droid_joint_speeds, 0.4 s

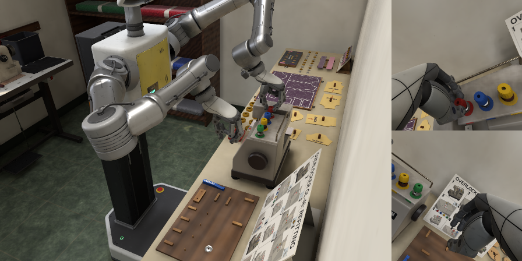R joints 73 70 -53 132 -114 89 -104, 495 -183 291, 0 0 -100, 100 1 0, 24, tips 15 31 134, 26 71 136, 6 71 135, -11 43 71. L joints 114 49 -105 113 -107 71 -73, 567 97 270, 0 1 -100, -96 -28 0, 13, tips 16 -35 134, 26 -64 135, 6 -64 135, -11 -46 60. Torso joints 709. Base. Camera 804 -996 894, -38 74 -55, 90 44 -4

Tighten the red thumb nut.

[-0.01, 0.00, 0.00, 0.00, -0.01, 0.00, 0.00, 0.77, 0.000, 0.000, 0.000, 0.000, 0.000, 0.000, 0.000, 0.000, 0.000, 0.000, 0.000, 0.000, -0.17, 0.48, -0.08, -0.03, 0.26, -1.26, -2.18, 1.00, 0.000, -0.002, -0.002, 0.000, 0.000, 0.000, 0.000, 0.000, 0.000, 0.000, 0.000, 0.000, 0.003, 0.000, 0.000, 0.000]
